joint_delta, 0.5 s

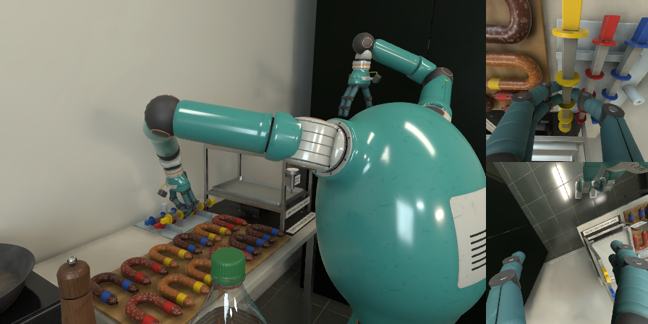R joints 123 91 -66 115 127 -111 -30, 329 -278 403, 0 0 -100, 0 100 0, 126, tips 0 -75 146, 12 74 147, -12 74 147. L joints 99 75 -106 87 -61 50 41, 539 313 72, 12 -28 -95, 93 37 1, 8, tips 0 13 145, 12 -12 147, -12 -12 147. Torso joints 462. Base. Camera -476 757 504, 81 -54 -23, -55 -83 1

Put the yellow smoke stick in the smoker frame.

R499500499500500501500500i500500500m500500500 L606616538596498630548492t500480490i500515493m500516493
